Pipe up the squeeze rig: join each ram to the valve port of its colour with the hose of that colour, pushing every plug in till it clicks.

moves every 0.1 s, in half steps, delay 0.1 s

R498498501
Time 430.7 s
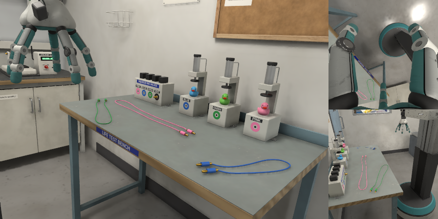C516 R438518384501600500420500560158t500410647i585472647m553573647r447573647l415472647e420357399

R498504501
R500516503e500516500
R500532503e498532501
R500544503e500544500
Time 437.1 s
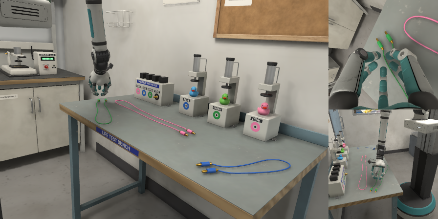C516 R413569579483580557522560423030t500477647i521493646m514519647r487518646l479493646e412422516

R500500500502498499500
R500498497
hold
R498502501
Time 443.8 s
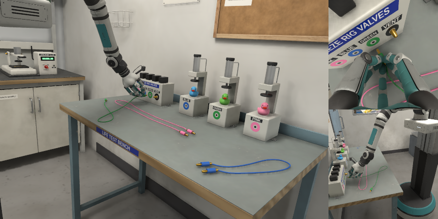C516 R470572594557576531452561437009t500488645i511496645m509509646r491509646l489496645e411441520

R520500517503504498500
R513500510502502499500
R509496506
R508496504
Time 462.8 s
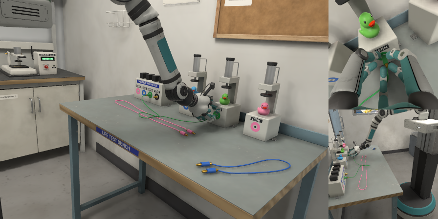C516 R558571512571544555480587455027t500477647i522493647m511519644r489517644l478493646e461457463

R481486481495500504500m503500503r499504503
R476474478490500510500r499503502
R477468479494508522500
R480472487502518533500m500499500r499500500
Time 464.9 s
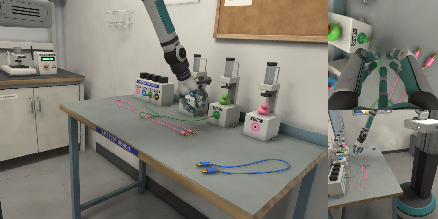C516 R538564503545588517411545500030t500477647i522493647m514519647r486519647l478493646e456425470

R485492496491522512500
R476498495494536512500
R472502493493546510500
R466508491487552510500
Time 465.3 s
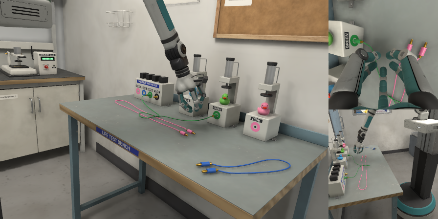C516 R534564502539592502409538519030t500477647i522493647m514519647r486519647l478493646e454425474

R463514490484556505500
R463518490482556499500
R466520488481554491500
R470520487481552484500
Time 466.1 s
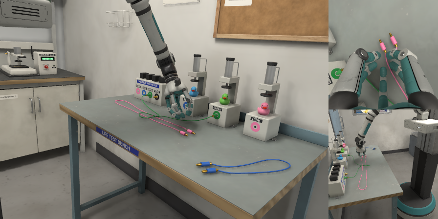C516 R524571496537582456446558561030t500477647i522493647m514519647r486519647l478493646e449439488

R499502496497510492500
hold
R500498500
hold
R500500497
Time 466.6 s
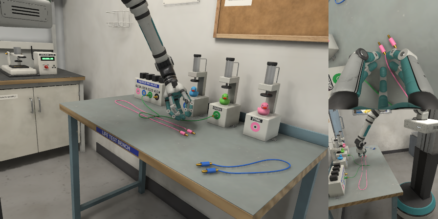C516 R524572496538580453451560563030t500477647i522493647m514519647r486519647l478493646e449442489

R506510488
R513522478
R520530470
R525532467501498502500
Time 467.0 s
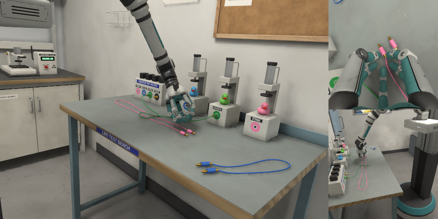C516 R527576492538580453451560562030t500477647i522493647m514519647r486519647l478493646e450446487

R520528473
R513522480
R506514491
R501508494t500502500i498500500m499499500r501499500l501500500
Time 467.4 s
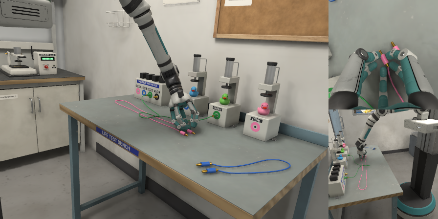C516 R530581488537580453449560562030t500477647i522493647m514519647r486519647l478493646e452452484

R499504498t500506500i495501500m497496500r503496500l505502500
R499502498t500509500i492502500m495493500r505493500l508503500
Rt500506500i493502500m494492500r506492500l510503500
R499500498t500506500i495502500m497495500r503496500l505502500
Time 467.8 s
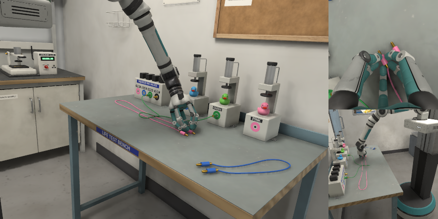C516 R530582488537580453449560562017t500485647i516495647m510513647r489513647l484495647e452452484

R499500498t500501499i498501499m498498499r502499499l501500499
R499502498t500504498i495502497m496496496r504496496l504501497
Rt500503498m495496496r505496496l504501497
Rr505496497
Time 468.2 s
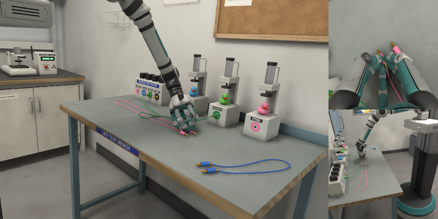C516 R530583488537580453450560562010t500489646i512496645m509510646r490510646l488496645e452453484

R497492500t500502498i497501498m495497497l504501498
R497486500t500502499
R499478498
R499470498l503501499
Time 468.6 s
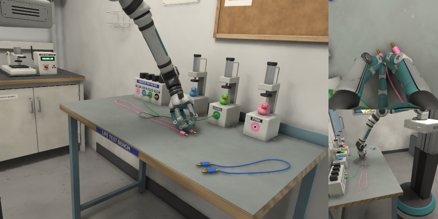C516 R530581488537580453450560562010t500489645i511496645m509510646r490510646l489496645e452451484

R499464498
R499464498
R499478498i497501499
Rt500502499
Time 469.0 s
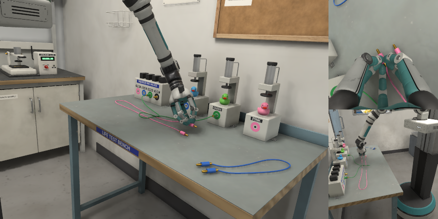C516 R530574488537580453449560562010t500489645i511496645m509510646r490510646l489497645e452444484

hold
hold
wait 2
R492482506500494500500
R483468518500486500500
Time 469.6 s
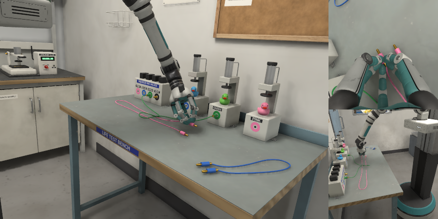C516 R530574488538580454448560561010t500489645i511496645m509510646r490510646l489497645e452443484

R469462538502480499500
R452466556500474500500
R442470573500470500500
R435474580500468500500
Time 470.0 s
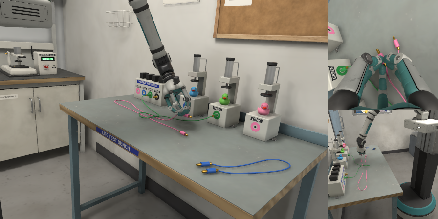C516 R521567500546580462438560551010t500489645i511496645m509510646r490510646l489497645e446432490

R433480584500468500500
R433484584500468500500
R433488584500468500500
R434490586500468500500r505497497
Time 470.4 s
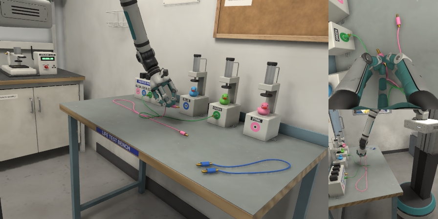C516 R507563519554580474428560535009t500489645i511496645m509510646r490510646l489497645e437425499

R434494586500468500500
R436494585500468500500
R436494585501468502500
R434496586501468502500
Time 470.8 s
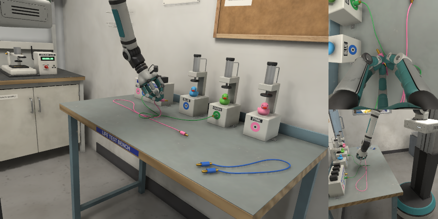C516 R494562538559580487422560517009t500489645i511496645m509510646r490510646l489497645e427423507

R437498586500468500500
R438498588500468500500
R438500588501468502500
R438502588503468500500
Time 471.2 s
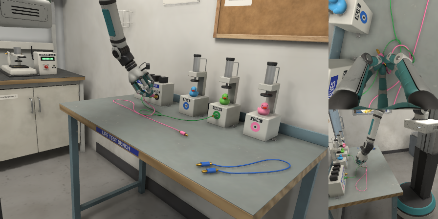C516 R480562558560580501420560498009t500489645i511496645m509510646r490510646l489497645e418424513

R440502587503468500500
R441502588500468500500
R443504587500468500500
R443508587501466502500
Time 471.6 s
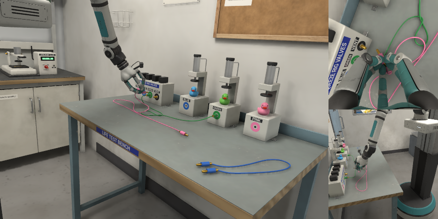C516 R467563578558580515423560479009t500489645i511496645m509510646r490510646l489497645e410427518

R445508590501466502500
R448510591500468500500
R451512591502468499500
R455516591503466500500
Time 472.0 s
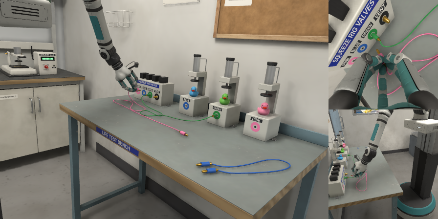C516 R454567601552580530432560459009t500489645i511496645m509510646r490510646l489497645e403435522

R468520584501468502500
R479522573501472502500
R494520552501480502500
R504514529503486500500
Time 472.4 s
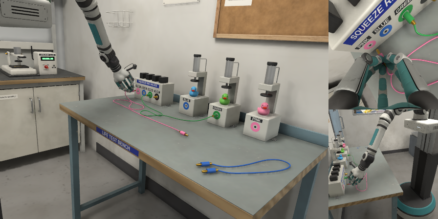C516 R451572616545580539440560447009t500489645i511496645m509510646r490510646l489497645e402446524

R508506511503492500500
hold
R500498497
hold
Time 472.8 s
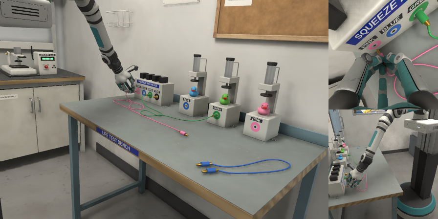C516 R451572617544580540441560446009t500489645i511496645m509510646r490510646l489497645e402449523

hold
hold
R501496494
R502496493
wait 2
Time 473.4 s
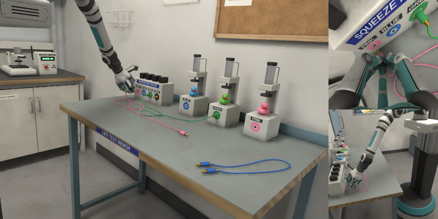C516 R452572617544580540441560446009t500489645i511496645m509510646r490510646l489497645e403448523

hold
R502498499502500499500
R504496502502500496500
R506496505
R508496507
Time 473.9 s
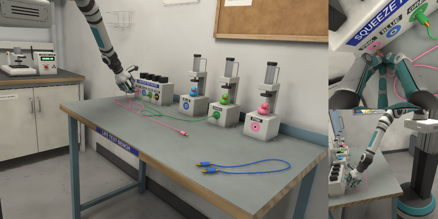C516 R452572617546579541442561447009t500489645i511496645m509510646r490510646l489497645e403450523

R510498503
R510498503
R508498504
R508498504
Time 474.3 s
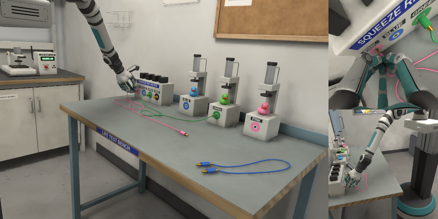C516 R454572619546579541442561447009t500489645i511496645m509510646r490510646l489497645e403452523

hold
hold
hold
R507494502
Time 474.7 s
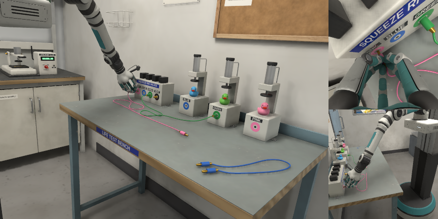C516 R455572620546579541442561447010t500489645i511497645m509510646r490511646l489497645e403453523

R509494506502500499500t500503499i495501498m495495497r506495497l504501498
R512494506507500492500t500503498
R512494506513500488500r506494496
R509496506516500485500
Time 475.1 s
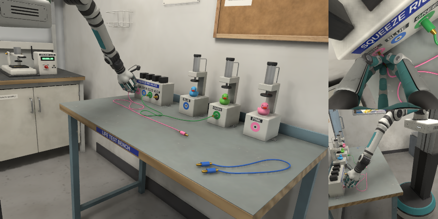C516 R456572621548576543444565448010t500490645i511497645m510510646r491512646l489497645e403454523

R507496502517500482500t500501499i498500498m495496497r504495497l502500499
R508494504517500482500t500501500i499500499m496497498r503496498l501499500
R509494506517500482500
R509494506517500482500t500501500
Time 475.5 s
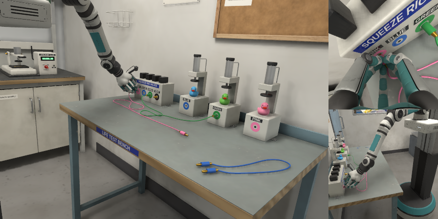C516 R456572621557565551453576456012t500490645i511497645m510512647r491513647l489497645e401456523

R510494507517500482500
R512494509519500481500
R513492510520500480500
R516492511519500481500
